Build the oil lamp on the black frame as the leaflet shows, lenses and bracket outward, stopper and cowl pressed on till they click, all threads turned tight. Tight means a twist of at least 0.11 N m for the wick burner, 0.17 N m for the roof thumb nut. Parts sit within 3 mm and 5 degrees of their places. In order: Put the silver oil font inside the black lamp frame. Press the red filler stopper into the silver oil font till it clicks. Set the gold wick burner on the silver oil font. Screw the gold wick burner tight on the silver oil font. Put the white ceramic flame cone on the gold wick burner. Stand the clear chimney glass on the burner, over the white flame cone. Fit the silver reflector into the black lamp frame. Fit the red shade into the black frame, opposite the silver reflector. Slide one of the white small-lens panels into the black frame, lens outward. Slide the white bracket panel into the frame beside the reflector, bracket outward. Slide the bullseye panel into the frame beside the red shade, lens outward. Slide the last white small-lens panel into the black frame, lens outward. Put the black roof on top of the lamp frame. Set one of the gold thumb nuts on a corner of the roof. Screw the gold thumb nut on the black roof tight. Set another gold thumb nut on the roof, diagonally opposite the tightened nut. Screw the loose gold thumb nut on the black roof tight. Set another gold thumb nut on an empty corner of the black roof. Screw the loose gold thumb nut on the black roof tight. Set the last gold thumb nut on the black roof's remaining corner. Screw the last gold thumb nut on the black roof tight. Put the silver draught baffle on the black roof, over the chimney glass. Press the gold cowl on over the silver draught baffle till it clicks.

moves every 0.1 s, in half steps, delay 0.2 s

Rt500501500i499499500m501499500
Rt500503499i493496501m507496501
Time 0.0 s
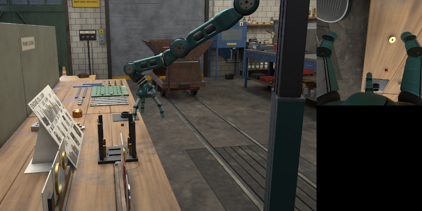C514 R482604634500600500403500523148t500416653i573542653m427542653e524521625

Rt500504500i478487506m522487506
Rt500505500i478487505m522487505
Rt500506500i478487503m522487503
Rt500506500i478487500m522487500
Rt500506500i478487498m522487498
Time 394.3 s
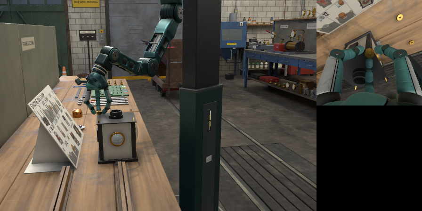C514 R434583576500600500574500567030t500477653i520512652m480512653e484546639

R502500501500504500500t500505500i496498500m504497500
R502502501500508500500
R502502501500512500500t500503499i497498499m504498498
R500500500500522500500t500506497i492496496m509495495
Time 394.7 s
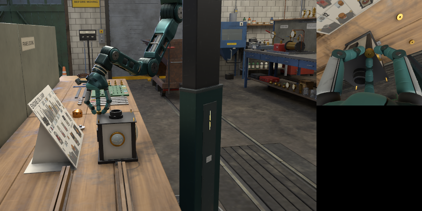C514 R434584576500600500577500564022t500481653i517510652m483510653e484546639

R500500500500554500500t500501500i498499500m502499500
R499500502500586500500t500501500i499499500m502499500
R500498500502600501500t500507497i492496496m509495496
R500500500502604501500t500513494i485492492m516491491
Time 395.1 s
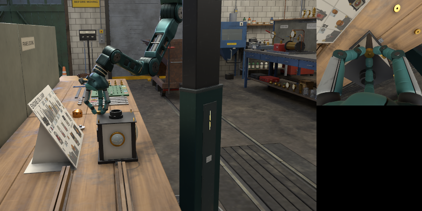C514 R434584576501600500595500531022t500481653i517510652m483510653e485544635

R499500497500604500500t500512494i487493493
R499498497500602500500t500510495i489494494m513492493
R498498499500600500500
R499498497500594500500t500511495i487492493m514492492
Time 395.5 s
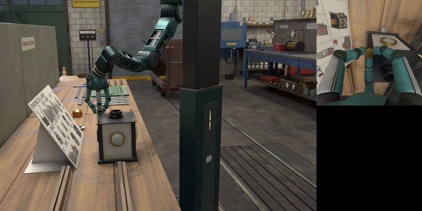C514 R434584576500600500585499447019t500482652i516509652m484509652e483533625

R498498499502562501500t500512494i485492492m516491491
R498498499500524500500t500513494i484491491
Rm516490491
Ri483490490m517490490
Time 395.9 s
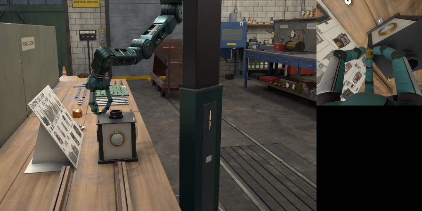C514 R434584577500600500559500420019t500483652i516509652m484509652e478522619

Rt500510495i485492492m515492492
R501498498500498500500t500504498i494496497m506496497
R501498498500494500500t500499500i501500500m499500500
R501498498500488500500t500499500
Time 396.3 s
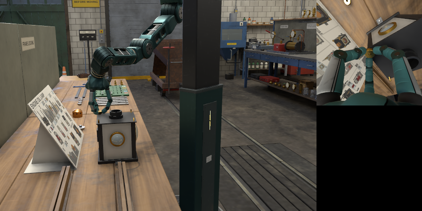C514 R434584577500600500560500420020t500483652i517510652m484509652e478522619

R500498500500482500500t500499500i501501500m498501500
R500500500500454500500t500498500i501501500m498501500
R500500500500418500500i502501500m498501500
R502500501500400500500m498501500
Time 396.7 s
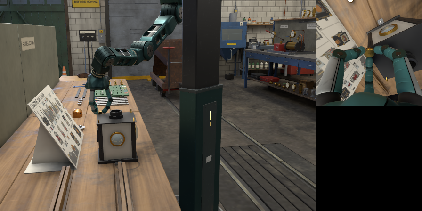C514 R434583576500600500575500433025t500480652i519511652m482510652e480527621

R501500503500398500500t500498500
R500502504500398500500t500498500
R501502503500398500500t500498500m499501500
R500500500498396499500
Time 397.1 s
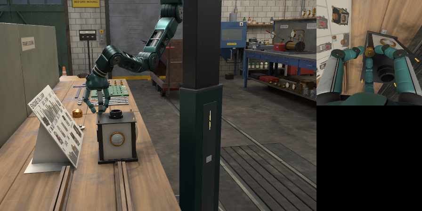C514 R434584576500600501599500514029t500478652i520512652m480511652e485541631

R497500501498400499500t500499500
R499500502499432502500
hold
hold
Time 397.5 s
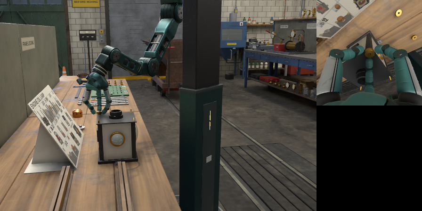C514 R434583576499600500574500567030t500477652i520512652m480512652e484546639

R500500500499500497500
hold
R500500500500500500500
hold
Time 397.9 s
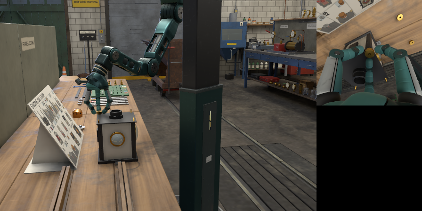C514 R434583576500600500574500568030t500476652i520512652m480512652e484546639

Rt500501500i499499500m501500500
R500500500500504500500t500504500i496498500m504498500
R500500500500508500500t500504500
R500500500500512500500t500504500i496498500m504498500
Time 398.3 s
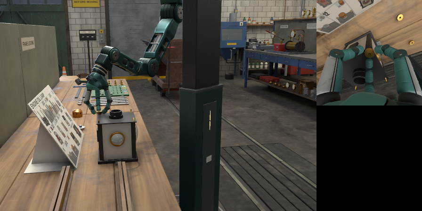C514 R434584576500600500575500567028t500478652i519511652m481511652e484546639

R499500502500518500500t500503499i496497498m504498498
R500500500500546500500t500507497i490494495m510494495
R502500501501580498500t500508496i487493493m513493493
R500500500502598501500
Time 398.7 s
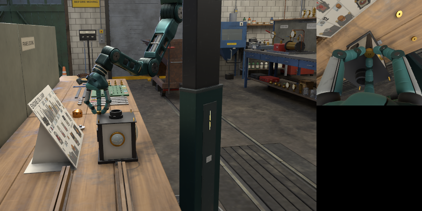C514 R434584576500600500586500550021t500482652i516509652m483510652e485545637

R498500499502604501500t500509496m512493494
R499500497502604501500t500510495i487492493m514492493
R499502497500604500500t500511494i485491491m516491491
R500504500500604500500t500509496i487492493m513492493
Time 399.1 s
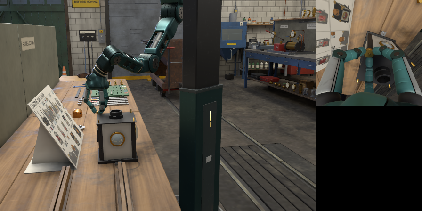C514 R434583576500600500595500468013t500485650i513508650m487507650e484537628

R498508499503602499500t500501500i492496496m507496496
R497510501503570499500t500502499i492495496m508496496
Rt500503498i490495495m508495495
R498510504501506498500t500504498i489494494m509495494
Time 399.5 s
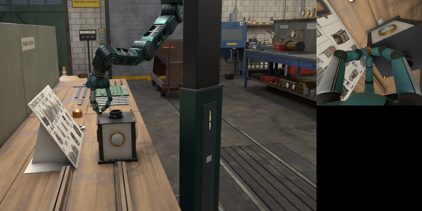C514 R434582576499600500561501421011t500487649i513507650m488507650e479522619

Rt500505498i488493494m511494494
Rt500506497i488493493m512493493
Ri487492493
R497512501501496498500t500503498i490494495m509495495
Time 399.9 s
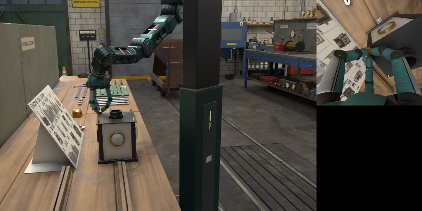C514 R434582576499600500559501420011t500487649i513507650m488507650e478521618

R497512501501492498500t500496501i499499499m501500499
R497514501498488499500t500490503i506504502m493504502
R499514502498482499500t500489504i508505503m491505503
R499512502501454498500t500490504i509505504m490506504
R500510500501420498500t500497502i509505504m496502502
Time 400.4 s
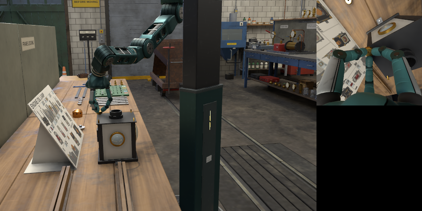C514 R434583576499600500565500424018t500481651i514508649m485509650e479524620

R500500500498404499500t500499500i503502501
R504500502498400499500t500501499i499500500
R504500502500400500500
R500500500499402502500
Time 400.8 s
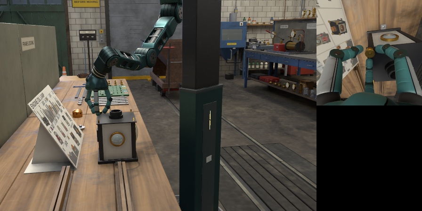C514 R434584576501600500598499482033t500476653i522513653m479512653e484538629

R498500499497434501500
R497502501497474501500
R500500500
hold
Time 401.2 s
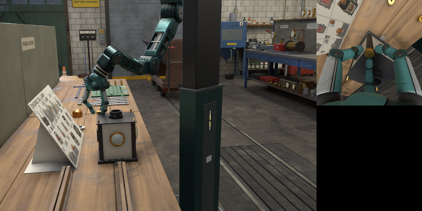C514 R434584576500600500595500530031t500476652i521512653m479512653e486544635

R502500501t500501500i498499499m502499499
R499500502501504498500t500504500i495497499m505497499
R499500502501508498500t500504500i495497500m505497500
R500500500500512500500t500504500
